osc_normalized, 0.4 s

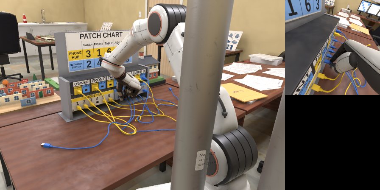R 792 94 67, 33 15 -93, 40 -92 -1, 0, tips 17 59 175, 23 77 179, 9 64 89, -14 61 80, -31 59 72. Base. Camera -304 305 508, 90 -26 -36, -27 -96 2

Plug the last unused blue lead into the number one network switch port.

[-0.003, -0.001, -0.001, 0.000, 0.000, 0.000, 1.00, 0.000, 0.000, 0.000, 0.000, 0.000, 0.000, 0.000, 0.000, 0.000, 0.000, 0.000, 0.000, 0.000, 0.000, 0.000, 0.000, 0.000, 0.000]
